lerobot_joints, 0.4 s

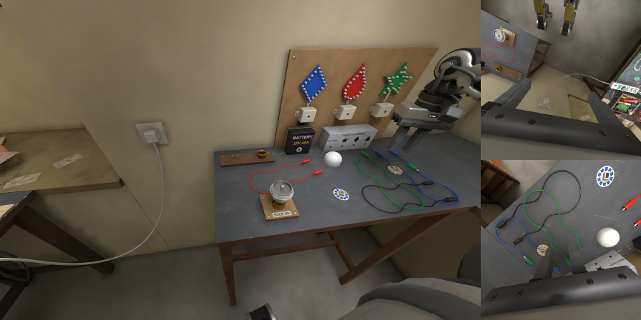R joints 126 94 -111 82 -94 105 -159, 322 -598 970, 0 1 -100, 55 83 0, 28. L joints 160 14 -132 66 155 -109 36, 382 132 1284, 0 0 -100, 0 100 0, 110. Torso joints 359. Base. Head -20 40. Camera 120 -29 1242, 72 -26 -64, -34 -94 0
{"right_j1.pos": 126.0, "right_j2.pos": 93.6, "right_j3.pos": -110.7, "right_j4.pos": 81.6, "right_j5.pos": -94.2, "right_j6.pos": 105.0, "right_j7.pos": -158.6, "right_grip.pos": 25, "left_j1.pos": 160.4, "left_j2.pos": 14.3, "left_j3.pos": -132.1, "left_j4.pos": 66.0, "left_j5.pos": 154.6, "left_j6.pos": -108.8, "left_j7.pos": 36.1, "left_grip.pos": 100, "t1.pos": 358.7, "forward.pos": 0.0, "left.pos": 0.0, "turn_left.pos": 0.0, "pan.pos": -20.0, "tilt.pos": 40.0}

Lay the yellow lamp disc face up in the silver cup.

{"right_j1.pos": 121.2, "right_j2.pos": 88.4, "right_j3.pos": -111.2, "right_j4.pos": 61.6, "right_j5.pos": -94.0, "right_j6.pos": 99.2, "right_j7.pos": -157.1, "right_grip.pos": 25, "left_j1.pos": 160.4, "left_j2.pos": 14.3, "left_j3.pos": -132.1, "left_j4.pos": 65.9, "left_j5.pos": 154.7, "left_j6.pos": -108.9, "left_j7.pos": 36.1, "left_grip.pos": 100, "t1.pos": 358.6, "forward.pos": 0.0, "left.pos": 0.0, "turn_left.pos": 0.0, "pan.pos": -19.9, "tilt.pos": 39.9}
